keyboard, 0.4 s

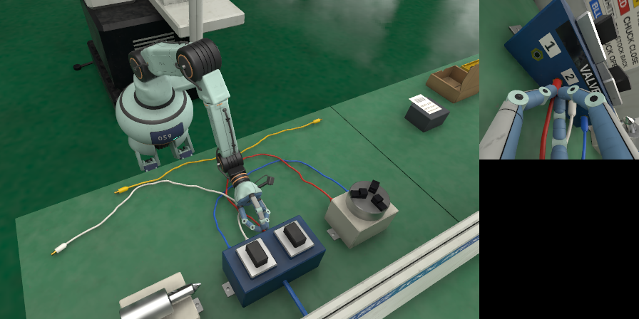R 99 898 534, 41 22 -88, -75 -47 -47, 4, tips 0 -12 146, 6 3 145, -9 6 146. Base. Camera 951, 2 74 67, 100 -3 0

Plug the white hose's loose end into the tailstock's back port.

> a52 r32 w5 i9 e5 j3 z16 thumb 0 -2 0 index 3 2 0 middle -2 2 1
